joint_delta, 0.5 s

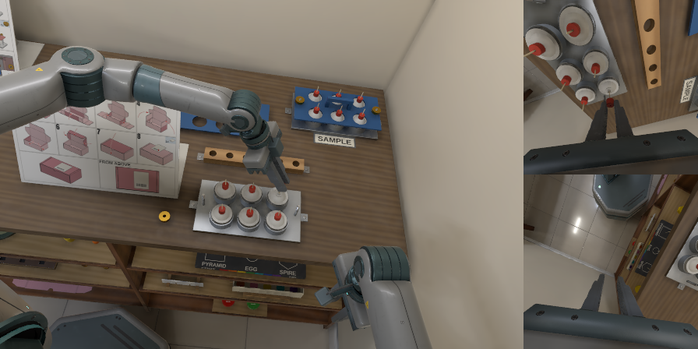R joints 99 79 -108 114 -92 81 -100, 477 -492 132, 0 0 -100, 71 71 0, 30. L joints 80 -2 -90 65 85 -56 -9, 688 -232 110, 13 -48 -87, 97 26 0, 16. Torso joints 786. Base. Camera 171 -388 950, 50 22 -84, 55 -83 12

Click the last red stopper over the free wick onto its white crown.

L463493492475480524482484 B500500500
